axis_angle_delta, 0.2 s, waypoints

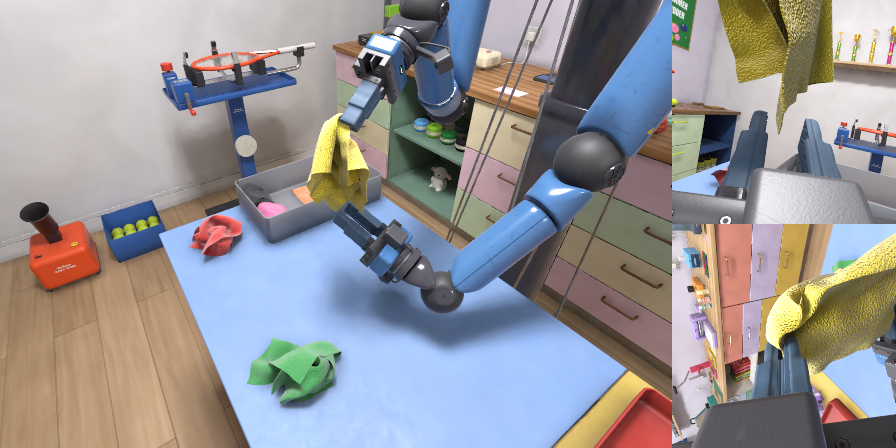R 526 -47 381, 79 19 -59, -52 -31 -80, 2. L 533 -56 194, 34 -84 43, -93 -38 0, 28. Base. Camera 850 402 607, -42 -66 -62, -83 56 -3

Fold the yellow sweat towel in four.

right position: 0.0 0.0 0.0; rotation: 0.20 0.97 0.11 0.4; gripper: 0.5
left position: 1.2 -2.1 1.5
base: 0.0 0.0 0.0
